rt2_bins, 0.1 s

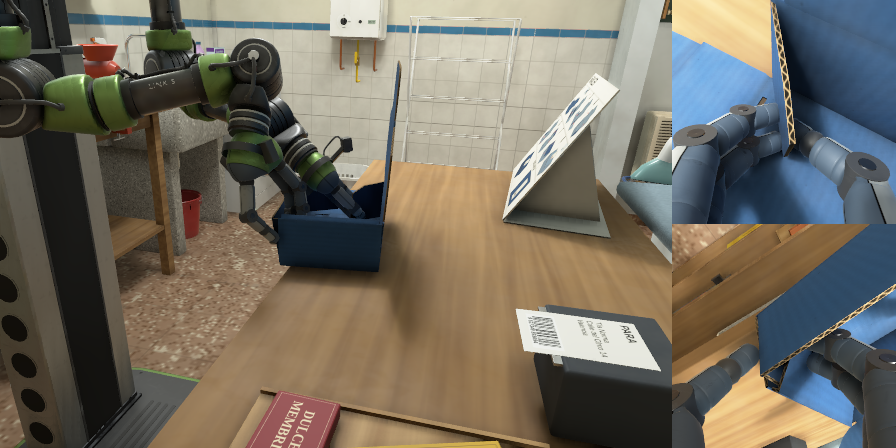R 465 -120 923, 37 6 -93, 37 91 21, 31, tips 0 -27 146, 12 17 144, -12 24 146. L 541 78 884, 56 41 -72, 56 -83 -3, 0, tips 0 6 145, 12 -10 145, -12 -6 145. Base. Camera 715 -779 1206, -23 90 -37, 97 25 3

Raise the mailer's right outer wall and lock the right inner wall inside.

0 127 129 128 138 125 111 200 128 128 128 128 129 128 128 128 128 128 128 128 128 128 128 255 128 128 128 128 128 128 128 128 128 128 128 128
